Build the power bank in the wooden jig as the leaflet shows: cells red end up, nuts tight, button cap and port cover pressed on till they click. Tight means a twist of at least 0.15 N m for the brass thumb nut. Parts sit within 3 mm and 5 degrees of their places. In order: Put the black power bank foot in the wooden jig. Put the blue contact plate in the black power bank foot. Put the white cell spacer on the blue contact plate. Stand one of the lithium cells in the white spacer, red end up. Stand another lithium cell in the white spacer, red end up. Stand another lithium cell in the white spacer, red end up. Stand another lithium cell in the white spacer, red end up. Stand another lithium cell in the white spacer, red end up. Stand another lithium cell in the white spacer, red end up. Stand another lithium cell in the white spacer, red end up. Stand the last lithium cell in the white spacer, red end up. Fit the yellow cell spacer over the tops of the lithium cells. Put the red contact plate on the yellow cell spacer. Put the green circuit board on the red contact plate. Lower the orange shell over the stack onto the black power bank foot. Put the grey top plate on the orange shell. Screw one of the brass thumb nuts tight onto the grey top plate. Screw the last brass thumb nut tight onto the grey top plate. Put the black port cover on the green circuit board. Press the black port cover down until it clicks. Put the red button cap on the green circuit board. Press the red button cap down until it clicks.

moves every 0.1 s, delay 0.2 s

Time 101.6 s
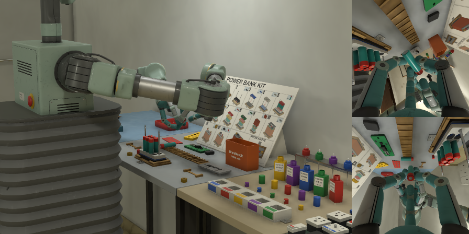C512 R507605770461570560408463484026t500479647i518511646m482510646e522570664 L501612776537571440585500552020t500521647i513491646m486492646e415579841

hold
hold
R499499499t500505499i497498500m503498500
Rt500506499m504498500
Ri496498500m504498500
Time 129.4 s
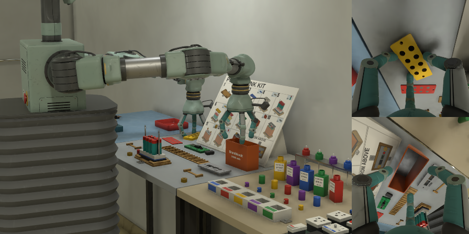C512 R553616739500600500417500445085t500449647i544525647m456525646e512546682 L517640850500600500581500441059t500538646i532480646m469481646e448563840

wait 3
Li498506499m502507499
hold
hold
L495488496500499500500
L491476492500497500500
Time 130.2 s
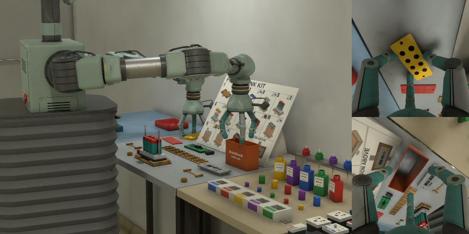C512 R553616739500600500417500445085t500449647i544525647m456525646e512546682 L517640850500600500581500441058t500539646i531481646m469481646e448563840

L482462482500491500500
L472455472500485500500i499507499m502506499
L463451462500480500500
L459449457500477500500
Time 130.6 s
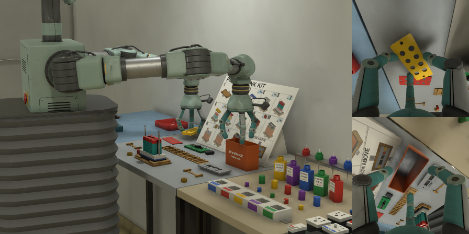C512 R553616739500600500417500445085t500449647i544525647m456525646e512546682 L513632847500600500584500446058t500539646i531481646m469482646e444559844

L457450454500476500500
L457452452500476501500
L457460446499476501500
L460469440499476501500
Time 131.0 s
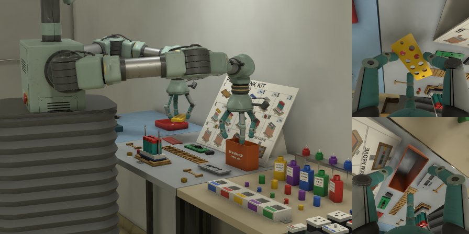C512 R553616739500600500417500445085t500449647i544525647m456525646e512546682 L499614832501600501596499471058t500539647i532482646m469482646e432548853

L466482432499476501500
L473491427499476501500
L479497422499477501500
L483499421499477501500
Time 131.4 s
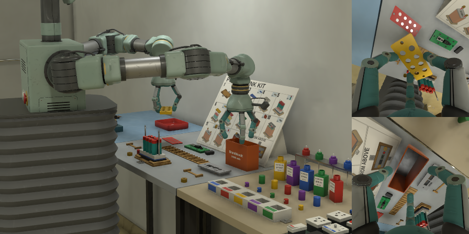C512 R553616739500600500417500445085t500449647i544525647m456525646e512546682 L485604811501600500600499500058t500539647i532482646m469482646e429544854

L485499420500476500500
L485499422500476500500
L485499427500477500500
L487501435499480500500
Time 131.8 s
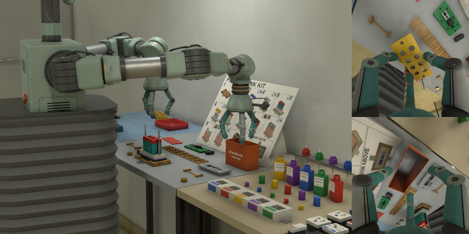C512 R553616739500600500417500445085t500449647i544525647m456525646e512546682 L480604783500600500596500529058t500539647i532482646m469482646e442547846

L489504449499485500500
L493506465499490500500
L495504482
L498501493499497500500
